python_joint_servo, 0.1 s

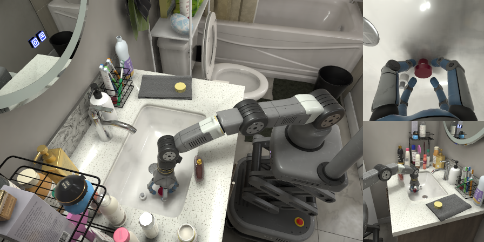R joints -29 73 38 12 57 -91, 510 322 32, 9 25 -96, -43 88 19, 46, tips 0 -29 123, 30 0 123, 0 30 123, -30 0 123. Torso joints 89. Camera 322 644 898, 19 -60 -78, -97 -26 -3
arm.servo_j([-0.514, 1.280, 0.663, 0.205, 0.998, -1.588])
arm.gripper.move(0.046)
arm.move_thumb(0.000, -0.029, 0.123)
arm.move_index(0.030, 0.000, 0.123)
arm.move_middle(0.000, 0.030, 0.123)
arm.move_ring(-0.030, 0.000, 0.123)
torso.move(0.089)

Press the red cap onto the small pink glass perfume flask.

arm.servo_j([-0.513, 1.271, 0.676, 0.206, 0.995, -1.590])
